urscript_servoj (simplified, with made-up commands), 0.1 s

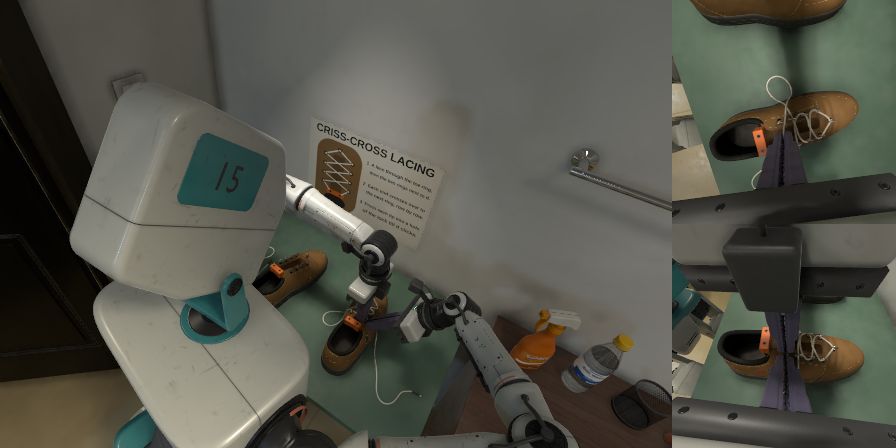R joints 103 46 -116 98 -41 56 116, 427 -87 104, -19 62 -76, 98 13 -14, 4. L joints 101 3 -98 86 -79 84 -2, 422 -51 112, 0 0 -100, 99 13 0, 3. Torso joints 299. Base. Camera -52 -315 924, 56 46 -68, 70 -71 9
right: servoj([1.8035, 0.8012, -2.0264, 1.7147, -0.7183, 0.9833, 2.0186])
right: rq_move(248)
left: servoj([1.7581, 0.0601, -1.7057, 1.4967, -1.3762, 1.4657, -0.0295])
left: rq_move(248)
set_torso([0.299])
set_base([0.000, 0.000, 0.0000])

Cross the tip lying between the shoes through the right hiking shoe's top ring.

right: rq_move(254)
left: rq_move(218)
set_base([0.000, 0.000, 0.0005])
